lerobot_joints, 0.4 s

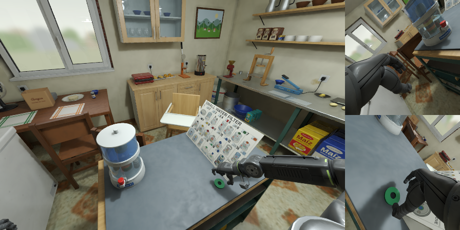R joints 83 97 -124 111 82 -15 -10, 360 -421 59, 0 0 -100, 92 38 0, 39, tips 13 4 97, 13 75 98, 5 36 62, -8 34 55, -18 32 50. L joints 80 93 -108 117 62 -10 16, 456 352 158, 29 -13 -95, -87 39 -31, 36, tips 12 -15 104, 20 -63 105, 5 -64 106, -8 -34 56, -18 -33 50. Torso joints 796. Base. Head -26 32. Camera 132 -39 668, 76 -37 -53, -44 -90 0
{"right_j1.pos": 83.4, "right_j2.pos": 97.1, "right_j3.pos": -124.3, "right_j4.pos": 111.0, "right_j5.pos": 81.6, "right_j6.pos": -15.2, "right_j7.pos": -10.1, "right_grip.pos": 49, "right_thumb_x.pos": 12.8, "right_thumb_y.pos": 3.6, "right_thumb_z.pos": 97.1, "right_index_x.pos": 12.5, "right_index_y.pos": 74.9, "right_index_z.pos": 98.0, "right_middle_x.pos": 5.1, "right_middle_y.pos": 36.4, "right_middle_z.pos": 62.2, "right_ring_x.pos": -8.2, "right_ring_y.pos": 33.5, "right_ring_z.pos": 55.5, "right_little_x.pos": -18.2, "right_little_y.pos": 32.5, "right_little_z.pos": 50.2, "left_j1.pos": 79.7, "left_j2.pos": 92.8, "left_j3.pos": -107.9, "left_j4.pos": 117.1, "left_j5.pos": 61.9, "left_j6.pos": -9.9, "left_j7.pos": 16.4, "left_grip.pos": 45, "left_thumb_x.pos": 12.4, "left_thumb_y.pos": -15.0, "left_thumb_z.pos": 104.4, "left_index_x.pos": 20.2, "left_index_y.pos": -63.3, "left_index_z.pos": 105.1, "left_middle_x.pos": 5.4, "left_middle_y.pos": -63.9, "left_middle_z.pos": 105.6, "left_ring_x.pos": -7.9, "left_ring_y.pos": -33.7, "left_ring_z.pos": 55.8, "left_little_x.pos": -17.5, "left_little_y.pos": -32.6, "left_little_z.pos": 50.0, "t1.pos": 796.3, "forward.pos": 0.0, "left.pos": 0.0, "turn_left.pos": 0.0, "pan.pos": -25.9, "tilt.pos": 32.0}

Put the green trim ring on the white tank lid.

{"right_j1.pos": 79.2, "right_j2.pos": 90.2, "right_j3.pos": -129.1, "right_j4.pos": 105.0, "right_j5.pos": 72.1, "right_j6.pos": -5.0, "right_j7.pos": 0.6, "right_grip.pos": 49, "right_thumb_x.pos": 12.7, "right_thumb_y.pos": 3.4, "right_thumb_z.pos": 97.0, "right_index_x.pos": 12.5, "right_index_y.pos": 75.1, "right_index_z.pos": 98.0, "right_middle_x.pos": 5.1, "right_middle_y.pos": 36.5, "right_middle_z.pos": 62.1, "right_ring_x.pos": -8.2, "right_ring_y.pos": 33.6, "right_ring_z.pos": 55.6, "right_little_x.pos": -18.0, "right_little_y.pos": 32.6, "right_little_z.pos": 50.2, "left_j1.pos": 79.7, "left_j2.pos": 92.8, "left_j3.pos": -107.9, "left_j4.pos": 117.1, "left_j5.pos": 61.9, "left_j6.pos": -9.9, "left_j7.pos": 16.4, "left_grip.pos": 45, "left_thumb_x.pos": 12.6, "left_thumb_y.pos": -15.1, "left_thumb_z.pos": 104.5, "left_index_x.pos": 20.2, "left_index_y.pos": -63.3, "left_index_z.pos": 105.1, "left_middle_x.pos": 5.4, "left_middle_y.pos": -63.9, "left_middle_z.pos": 105.6, "left_ring_x.pos": -8.0, "left_ring_y.pos": -33.8, "left_ring_z.pos": 55.9, "left_little_x.pos": -17.9, "left_little_y.pos": -33.2, "left_little_z.pos": 49.2, "t1.pos": 796.3, "forward.pos": 0.0, "left.pos": 0.0, "turn_left.pos": 0.0, "pan.pos": -25.8, "tilt.pos": 32.1}
